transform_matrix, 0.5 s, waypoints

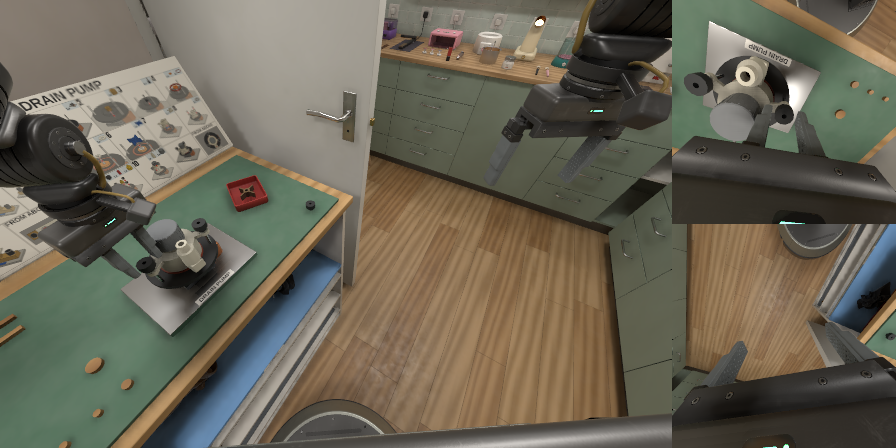R 425 -318 1125, 0 0 -100, 0 100 0, 110. L 387 306 1002, 0 0 -100, -89 45 0, 33. Camera 129 -5 1359, 67 -4 -74, -6 -100 0
right matrix: -1.000 0.000 -0.001 0.425 0.000 1.000 0.000 -0.318 0.001 0.000 -1.000 1.125; gripper: 0.110
left matrix: -0.450 -0.893 0.001 0.387 -0.893 0.450 0.000 0.306 0.000 -0.001 -1.000 1.002; gripper: 0.033

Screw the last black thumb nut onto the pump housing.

right matrix: -1.000 0.000 0.000 0.425 0.000 1.000 0.000 -0.318 0.000 0.000 -1.000 1.125
left matrix: -0.418 -0.909 -0.001 0.388 -0.909 0.418 0.000 0.306 0.001 0.001 -1.000 1.035; gripper: 0.031
